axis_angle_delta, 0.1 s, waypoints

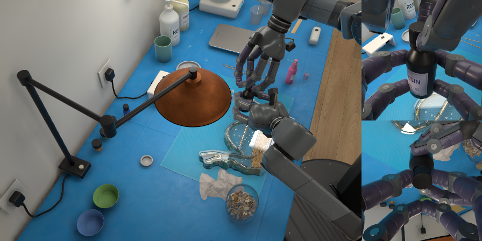R 449 -282 298, 46 14 -88, 1 99 16, 18, tips 24 -17 174, 22 20 175, -22 6 175, -22 -6 175. L 445 -265 230, -6 -89 -45, -98 15 -17, 28, tips 23 23 175, 22 -24 175, -22 -23 174, -22 24 176. Camera 886 297 1054, -21 -56 -80, -93 38 -2

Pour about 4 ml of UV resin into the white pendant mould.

right position: 0.2 0.1 0.1; rotation: -0.15 -0.24 0.96 3.8; gripper: 0.3; thumb: -0.2 2.7 -1.3; index: 0.3 -4.4 -2.6; middle: 0.0 -4.2 -2.9; ring: 0.0 4.2 -2.9
left position: -0.2 0.1 0.0; rotation: -0.62 -0.39 -0.68 0.9; gripper: 1.3; thumb: 0.0 -3.2 -1.6; index: 0.1 4.3 -2.1; middle: 0.1 4.1 -2.0; ring: 0.0 -4.6 -2.5
